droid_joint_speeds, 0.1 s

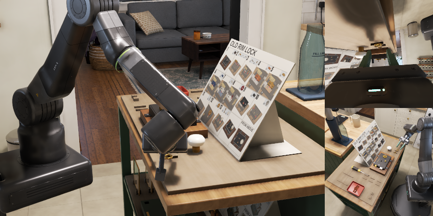R joints 78 50 71 42 99 43, 251 -414 53, 55 63 -55, -76 65 0, 44. Torso joints 365. Base. Camera -429 -1302 542, 57 76 -31, 80 -61 -2

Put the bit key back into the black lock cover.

[-0.05, 0.04, 0.09, 0.02, -0.12, -0.06, 0.60, 0.000, 0.000, 0.000, 0.00]
